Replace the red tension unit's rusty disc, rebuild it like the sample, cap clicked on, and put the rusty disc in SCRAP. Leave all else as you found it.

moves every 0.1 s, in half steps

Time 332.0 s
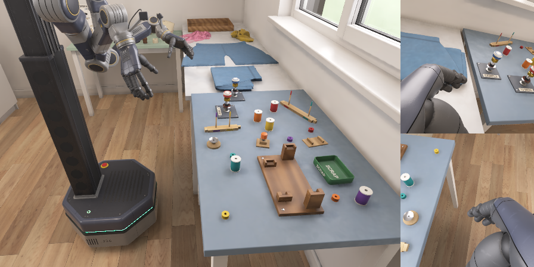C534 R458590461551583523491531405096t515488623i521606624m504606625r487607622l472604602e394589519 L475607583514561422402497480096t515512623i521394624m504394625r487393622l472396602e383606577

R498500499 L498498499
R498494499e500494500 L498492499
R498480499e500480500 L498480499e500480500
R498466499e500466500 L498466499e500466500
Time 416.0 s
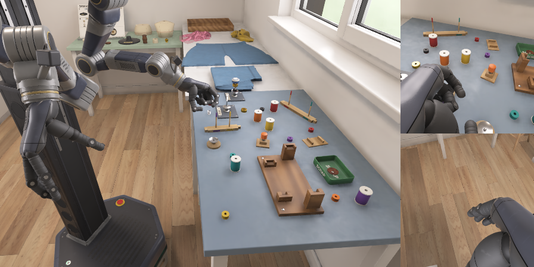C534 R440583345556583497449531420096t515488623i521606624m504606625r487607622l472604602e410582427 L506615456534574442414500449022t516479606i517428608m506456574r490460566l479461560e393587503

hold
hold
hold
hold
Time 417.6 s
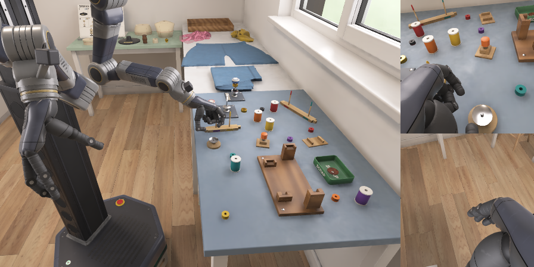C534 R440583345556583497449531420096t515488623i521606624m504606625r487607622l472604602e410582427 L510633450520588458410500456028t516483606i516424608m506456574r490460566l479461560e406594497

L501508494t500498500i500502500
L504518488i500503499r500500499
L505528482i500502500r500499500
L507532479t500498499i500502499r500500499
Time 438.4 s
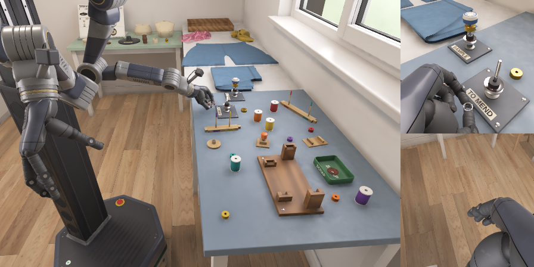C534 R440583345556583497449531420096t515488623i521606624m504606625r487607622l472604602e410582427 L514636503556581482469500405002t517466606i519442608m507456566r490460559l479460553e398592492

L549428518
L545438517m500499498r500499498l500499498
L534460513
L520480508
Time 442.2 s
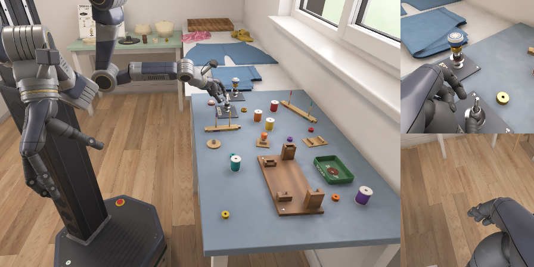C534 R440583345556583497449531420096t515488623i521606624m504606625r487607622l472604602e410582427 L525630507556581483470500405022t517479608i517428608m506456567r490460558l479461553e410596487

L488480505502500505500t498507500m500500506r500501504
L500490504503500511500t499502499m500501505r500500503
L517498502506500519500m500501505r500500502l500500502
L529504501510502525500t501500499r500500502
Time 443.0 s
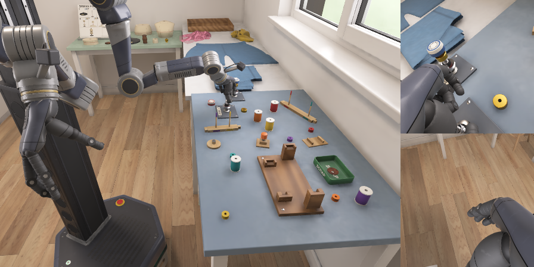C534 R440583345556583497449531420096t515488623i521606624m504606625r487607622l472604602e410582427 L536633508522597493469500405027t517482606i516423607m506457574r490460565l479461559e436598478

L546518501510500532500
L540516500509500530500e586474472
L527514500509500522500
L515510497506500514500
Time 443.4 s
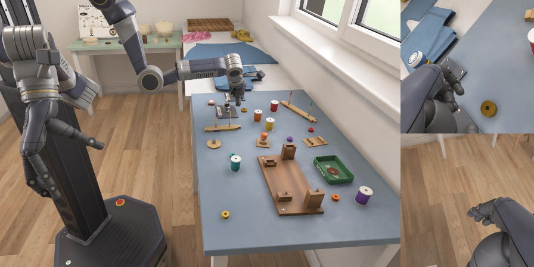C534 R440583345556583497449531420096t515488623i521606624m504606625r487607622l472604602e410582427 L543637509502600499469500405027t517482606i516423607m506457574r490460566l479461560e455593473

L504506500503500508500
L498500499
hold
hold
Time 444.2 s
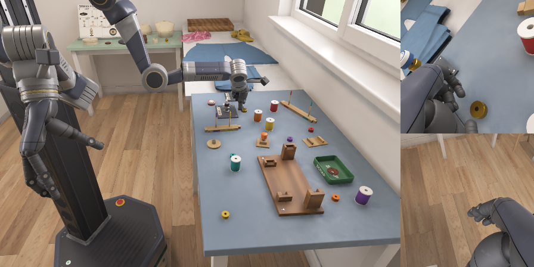C534 R440583345556583497449531420096t515488623i521606624m504606625r487607622l472604602e410582427 L546643508500600500469499405021t516478606i517428607m506457574r490460566l479461560e459591472

L507532495i500503500
L502524496t500499500
L498512499t500501500i500502500
Lt500499499i500504499m500500498r500500498l500499499
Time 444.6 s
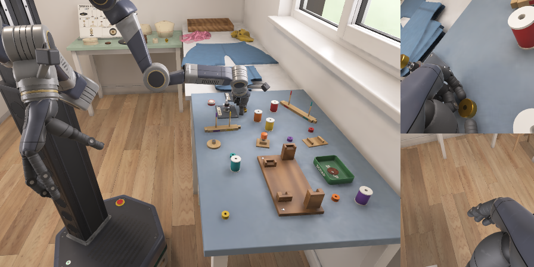C534 R440583345556583497449531420096t515488623i521606624m504606625r487607622l472604602e410582427 L547647507500600500469500405018t516477606i517431607m506457574r490460566l479461559e460591473

Lt501500500i500501500m499500500r500499500l500499500
Lt500497499i500502499m500500499r500500499l500500499
Lt500497501i500503501m500500501r500500501l500500501
Lt500496501i500504501
Lt501496501i501504501
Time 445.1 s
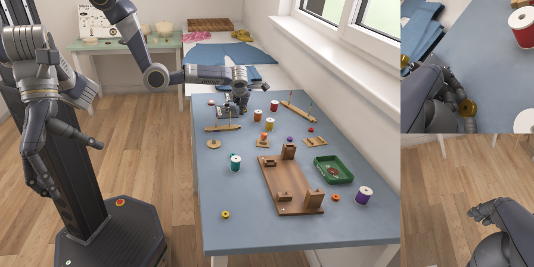C534 R440583345556583497449531420096t515488623i521606624m504606625r487607622l472604602e410582427 L547647507500600500469500405013t517474607i517435608m506457574r490460566l479461560e460591473

Li500500499
Lt501497498i501504498m500500499r500500499l500500499
Lt500493496i501508496m500500497r500500497l500500497
Lt500490495i502512494l501500497
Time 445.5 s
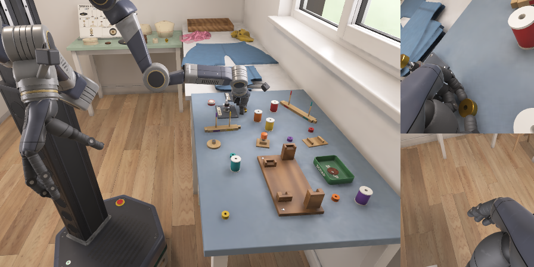C534 R440583345556583497449531420096t515488623i521606624m504606625r487607622l472604602e410582427 L547647507500600500469499405011t518472606i518436607m506457573r490460565l478461559e460591473

L498488499i502511495m500500497r500500497
L497476501t500489496i502512495m500500497r500500497l501499498
L496460500m500500497l501500498
L491446500m500500497r500500497l500500498
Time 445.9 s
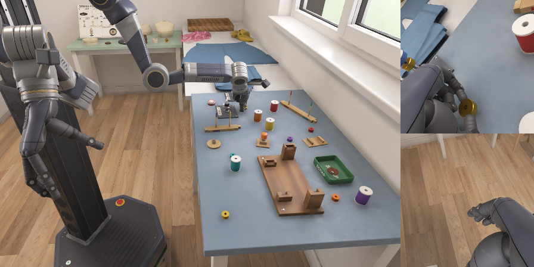C534 R440583345556583497449531420096t515488623i521606624m504606625r487607622l472604602e410582427 L547643508500600500469500405010t518472607i518436608m506457569r490460561l479460555e459591472

L476430499m500500497l500500498
L455420499m500500497r500499497l500500498
L432426501
L417440500m500499498r500499498l500499498
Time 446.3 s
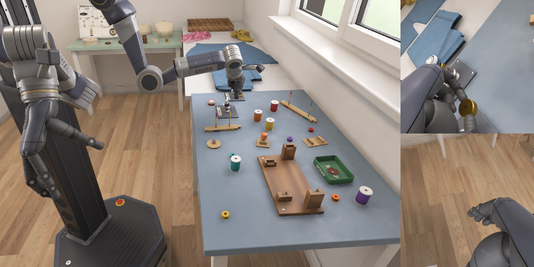C534 R440583345556583497449531420096t515488623i521606624m504606625r487607622l472604602e410582427 L538627508500600500469500405010t517471607i518436608m506457565r490459558l479460553e453594472

L417460500
L428478501
L450498501i502513494m500499499r499499499l500499499
L473512500
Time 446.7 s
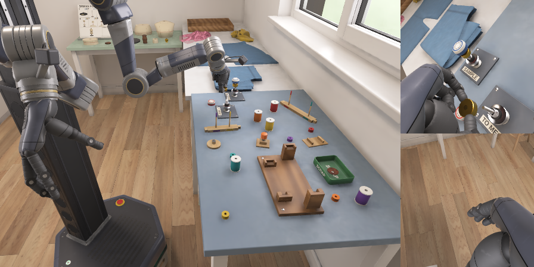C534 R440583345556583497449531420096t515488623i521606624m504606625r487607622l472604602e410582427 L523622508500600500469500405011t517471607i518436608m506455564r490459557l478459552e440597475

L488510501
hold
hold
hold
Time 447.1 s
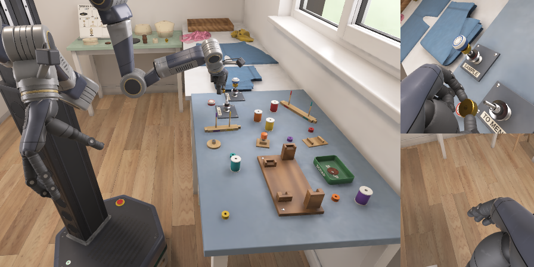C534 R440583345556583497449531420096t515488623i521606624m504606625r487607622l472604602e410582427 L522623508500600500469500405011t517471607i517436608m506455563r490458556l478458551e439597476

L517500493
L536502487
L528502490
L509502496
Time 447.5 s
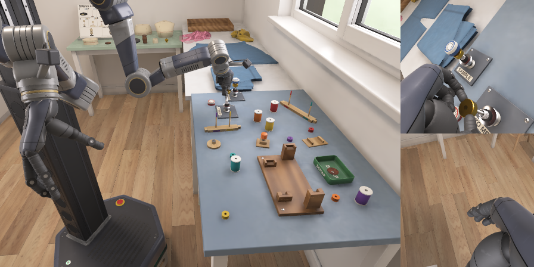C534 R440583345556583497449531420096t515488623i521606624m504606625r487607622l472604602e410582427 L527624506500600500469499405011t517471607i517436608m506455563r490458556l478458551e444596474

L498504499
L496504500
L496504500
L498506499
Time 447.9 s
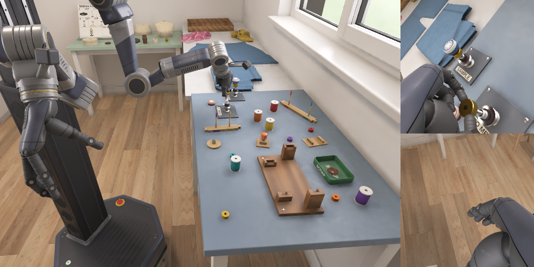C534 R440583345556583497449531420096t515488623i521606624m504606625r487607622l472604602e410582427 L527625506500600500469500405011t517471607i517436608m506455563r490458556l478458551e443596474

hold
hold
hold
L496508500
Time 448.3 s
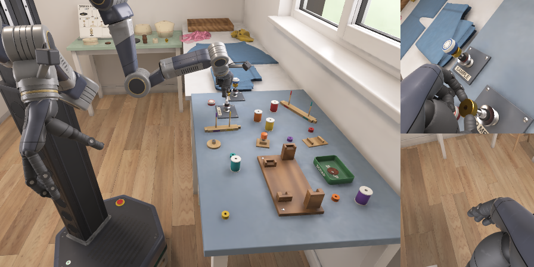C534 R440583345556583497449531420096t515488623i521606624m504606625r487607622l472604602e410582427 L527626506500600500469500405011t517471607i517436608m506455563r490458556l478458551e443597474

L496520498
L498522499
L497516501500494500500
L496506500500462500500
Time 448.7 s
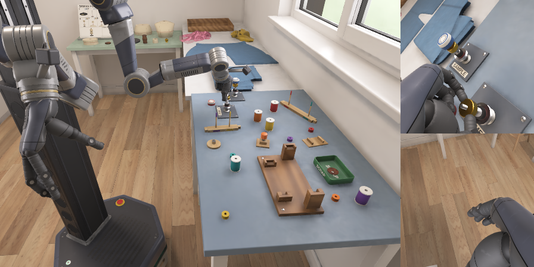C534 R440583345556583497449531420096t515488623i521606624m504606625r487607622l472604602e410582427 L527630506500600499475499403011t518471607i518436608m506455563r490458556l478458551e442597475

L496500498500426500500
L496498498502410501500
L496498498502408501500
L496498498500408500500
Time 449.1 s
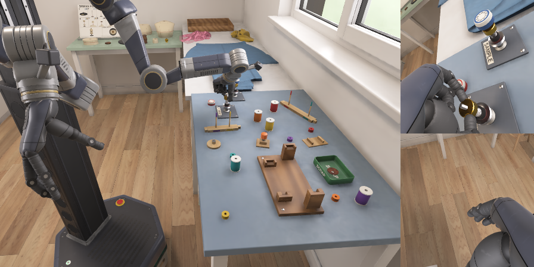C534 R440583345556583497449531420096t515488623i521606624m504606625r487607622l472604602e410582427 L527631505500600500540500408011t518472607i518436608m506455563r490458556l478458551e458590468

L496498498500414500500
L496502498500446500500
L496506500500488500500
L495506502501540498500
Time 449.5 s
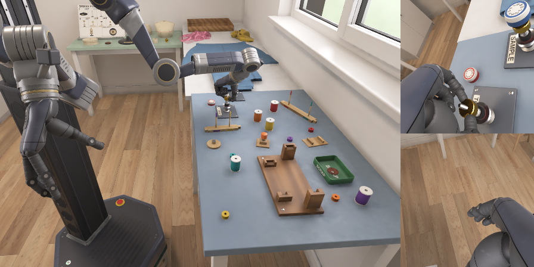C534 R440583345556583497449531420096t515488623i521606624m504606625r487607622l472604602e410582427 L527631505499600500564500423011t518472607i518437608m506455563r490458556l478458551e469584467

L496504503501582498500
L496504503500600500500
L498504504499604502500
L499504502499604502500
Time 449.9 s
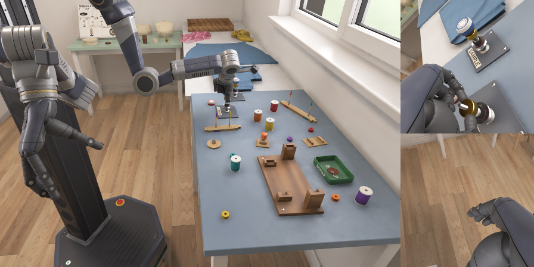C534 R440583345556583497449531420096t515488623i521606624m504606625r487607622l472604602e410582427 L527631506499600500497500400011t518472607i518437608m506455563r490458556l478458551e451594471

L499504502500604500500
L499504502498604499500
L500504500498602499500
L501504498501600498500
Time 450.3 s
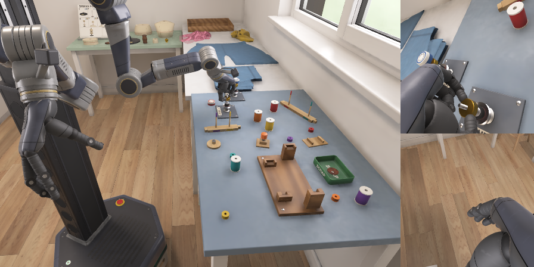C534 R440583345556583497449531420096t515488623i521606624m504606625r487607622l472604602e410582427 L528631506499600499429499429011t518472607i518436608m506455563r490458556l478458551e434598478

L499504497501596498500
L499502497500594500500
L499502497500592500500
L498502495501592498500
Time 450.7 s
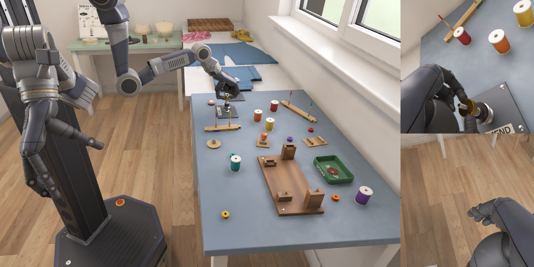C534 R440583345556583497449531420096t515488623i521606624m504606625r487607622l472604602e410582427 L528631506499600500402499482011t518472607i518436608m506455563r490458556l478458551e432599480

L498502495501594498500
L498502495501598498500
L498502495501602498500
L496502494500604500500
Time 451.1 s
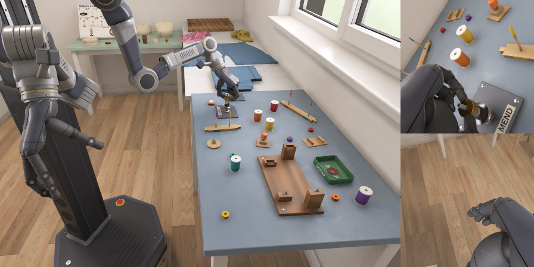C534 R440583345556583497449531420096t515488623i521606624m504606625r487607622l472604602e410582427 L529632506499600500419499559011t517471607i518436608m506455563r490458556l478458551e446596482

L496502494498604499500
L496502494498604499500
L495502493501604498500
L495502493501604498500
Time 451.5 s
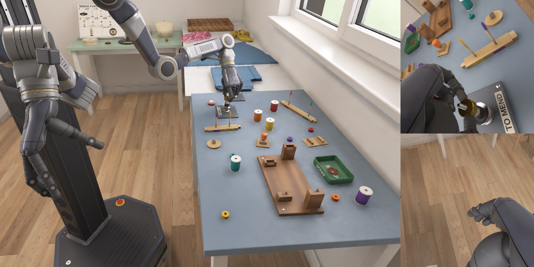C534 R440583345556583497449531420096t515488623i521606624m504606625r487607622l472604602e410582427 L529632505500600500483500599011t517471607i518436608m506455563r490458556l478458551e463589491

L495502493500602500500t500490496i503513493r500499499
L494502495500582500500
L493502496501544498500
hold
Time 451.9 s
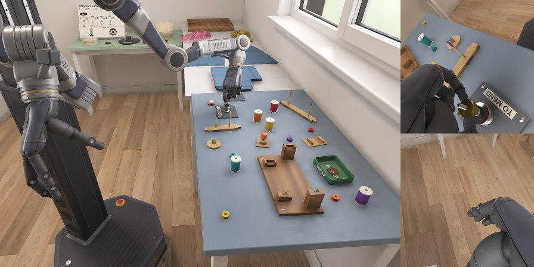C534 R440583345556583497449531420096t515488623i521606624m504606625r487607622l472604602e410582427 L529632505500600500530500595011t516472607i519436608m506455563r490457556l478458551e473582497

hold
hold
L495502497500498500500t501494497i501508496
L495502497500490500500t500499500i500501500
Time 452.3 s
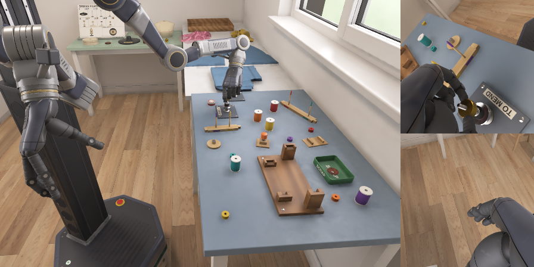C534 R440583345556583497449531420096t515488623i521606624m504606625r487607622l472604602e410582427 L529632505499600500528500596011t515472607i519436608m506455563r490457556l478458551e473582497

L495502497501452498500t500502500i500499500
L496502498501412498500t500503500i500497500
L496502498501394498500t501503500
L498500499501390498500
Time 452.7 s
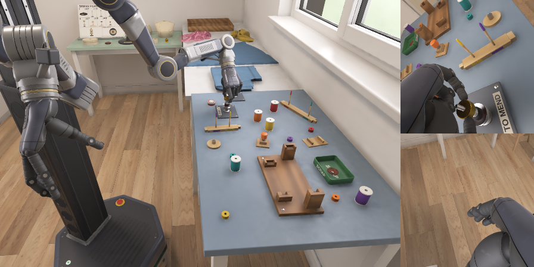C534 R440583345556583497449531420096t515488623i521606624m504606625r487607622l472604602e410582427 L528632505499600500464500593016t515475607i519433608m506455563r490457556l478458551e463589491

L497500501501390498500t500501500
L497498501501390498500t500499500i499499500m500501503r500501502l500501501
L496498503501392498500t501499500m500501505r500501504l500500503
L495498502501396498500m500500506r500502504l500501503
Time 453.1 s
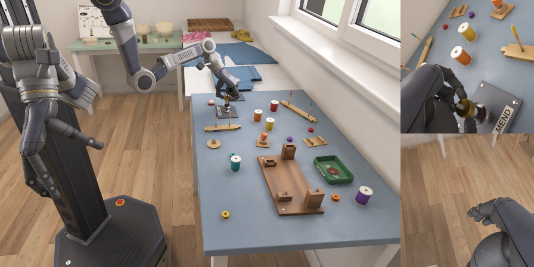C534 R440583345556583497449531420096t515488623i521606624m504606625r487607622l472604602e410582427 L528632506499600500407499537015t516474607i518432608m506456567r490458558l478459553e443597481

L496498500501402498500m500500506r500501505
L496496498501408498500m500501504r500501505l501502503
L498498499500412500500i500500499r500500503l501502503
L498498499500414500500
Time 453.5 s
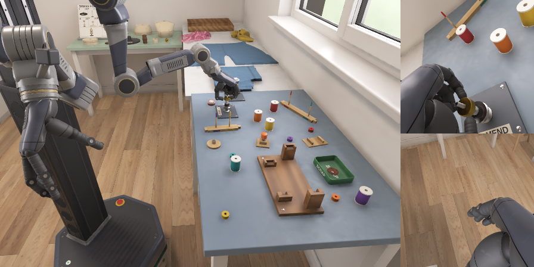C534 R440583345556583497449531420096t515488623i521606624m504606625r487607622l472604602e410582427 L528632506499600500405499470015t517474607i518432608m506457572r490460563l478461556e430599480

L496498498500414500500r500500501l500500502
L496500498500406500500m500500501
L496500498500396500500r500500501
L498498499501390498500r500500501l501500501e573488463
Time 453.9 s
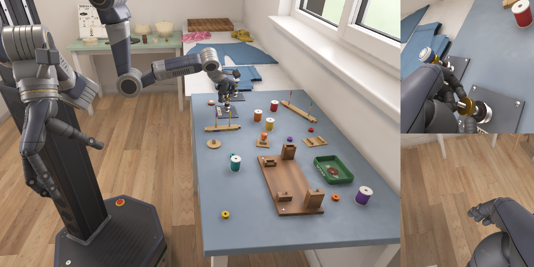C534 R440583345556583497449531420096t515488623i521606624m504606625r487607622l472604602e410582427 L527632506500600500450500414015t517474607i518432607m506457573r490460565l478461558e435598478

L498498499500388500500
L496498498499390502500m500500501
L496498498501390503500r500500501l500500501
L496498498500388500500t501500499
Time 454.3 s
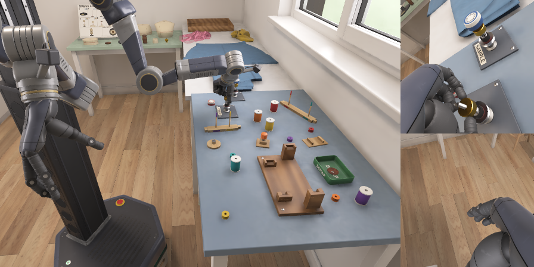C534 R440583345556583497449531420096t515488623i521606624m504606625r487607622l472604602e410582427 L527632505500600500530500405015t517474607i518432607m506457574r490460566l479461559e455592469

L496498498500392500500m500500501
L499496497499428502500
L498496499500472500500
hold
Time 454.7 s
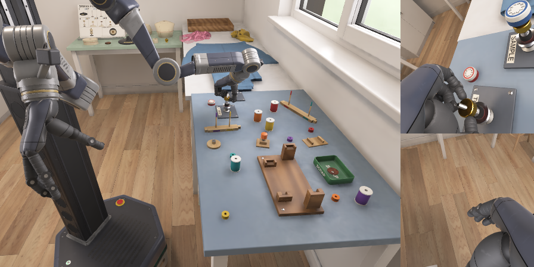C534 R440583345556583497449531420096t515488623i521606624m504606625r487607622l472604602e410582427 L527632505500600500568500426015t517474606i518432607m506457574r490460566l479461559e470583466

hold
L498498499500504500500t500498500i500502500
L498500499500516500500t500495500i500505500
L497500501500552500500
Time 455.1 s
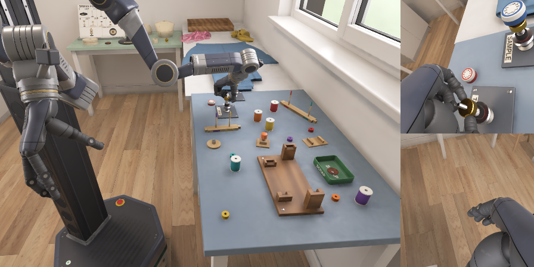C534 R440583345556583497449531420096t515488623i521606624m504606625r487607622l472604602e410582427 L527632505500600500560500420012t518472606i518435608m506457574r490460566l479461559e468584466

L497500501500588500500t499501500i500505500
L496498503500606500500t499499499i500502499
L497498501500610500500t500494498i501506497m500500497r500500497l500500498
L500500500500610500500t501488496i502509495l501500497
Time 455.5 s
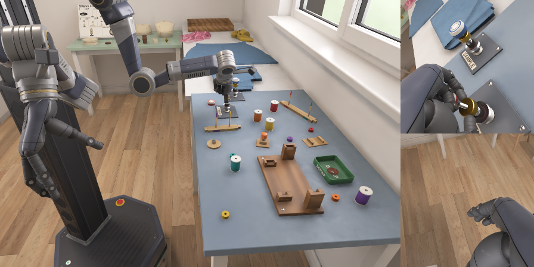C534 R440583345556583497449531420096t515488623i521606624m504606625r487607622l472604602e410582427 L527632506500600500485500401010t517471606i518436608m506457573r490460564l478461558e448595472

L502500501500608500500t501491497m500500497r500500497
L501500498500606500500t501493497i501507496m500500497r500500497l501499497
L501500498500604500500t502491497i502509496m500500497r500500497
L501498498500598500500t502491496i502511495m500500497r500500497l500500498
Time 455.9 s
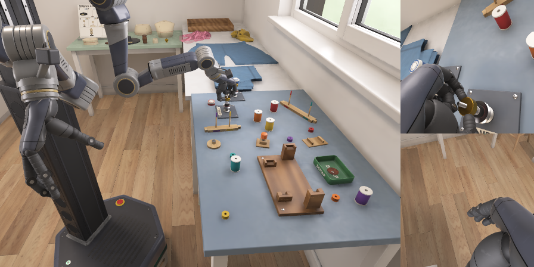C534 R440583345556583497449531420096t515488623i521606624m504606625r487607622l472604602e410582427 L527632506499600500419499442010t517470606i518435607m506457569r490460561l479460555e431598479

L502498496500590500500m500500497r500500497l500500498
L500498496498586499500m500500497l500499498
L500498496498586499500m500500497r500499497l500499498
L499500493500588500500e541496508
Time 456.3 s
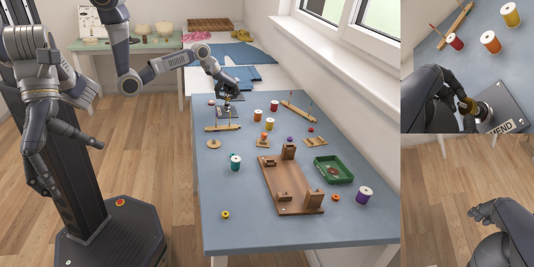C534 R440583345556583497449531420096t515488623i521606624m504606625r487607622l472604602e410582427 L528632507500600500400500503010t517471606i517435608m506457565r490459558l479459552e432598480

L499500493500596500500m500499498l500499499
L499500493499604502500
L497500492499610502500m500499498r500499499l500499499
L496500491499612502500
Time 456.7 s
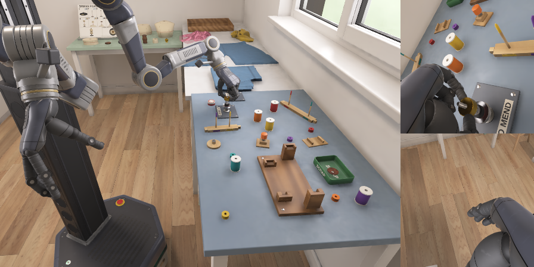C534 R440583345556583497449531420096t515488623i521606624m504606625r487607622l472604602e410582427 L529632506501600501431500573010t517471606i518435608m506455563r490458556l478458551e449595485

L496500491499612502500
L493498492498612504500r499499499
L493498492498610504500
L492498494499608502500
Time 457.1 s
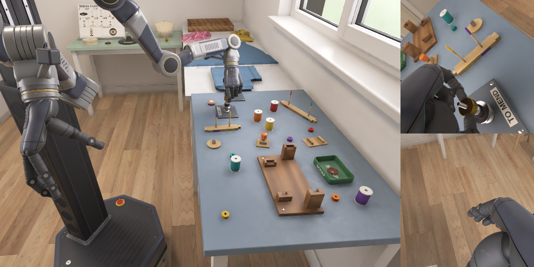C534 R440583345556583497449531420096t515488623i521606624m504606625r487607622l472604602e410582427 L529632505501600500507500600011t518471606i518436608m506455562r490457556l478458551e467586495

L491498495501574503500
L490498497500530504500
hold
hold
